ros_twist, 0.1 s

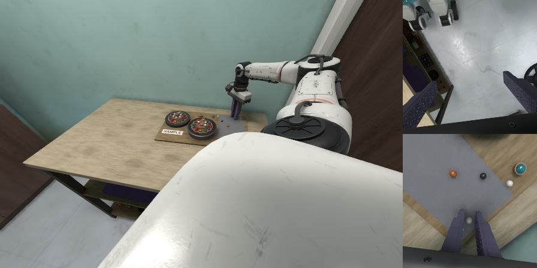R 254 -726 27, 0 0 -100, 84 -54 0, 20. L 417 308 455, 0 0 -100, 0 100 0, 128. Base. Head -61 43. Camera 110 -72 484, 36 -64 -68, -87 -49 0

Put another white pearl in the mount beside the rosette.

right_twist: {linear: {x: 0.000, y: 0.000, z: 0.000}, angular: {x: 0.00, y: 0.00, z: 0.00}}
right_gripper: {position: 0.008}
left_twist: {linear: {x: 0.000, y: 0.000, z: 0.000}, angular: {x: 0.00, y: 0.00, z: 0.00}}
left_gripper: {position: 0.128}
cmd_vel: {linear: {x: 0.000, y: 0.000}, angular: {z: 0.00}}
head: {pan: 0.00, tilt: 0.00}
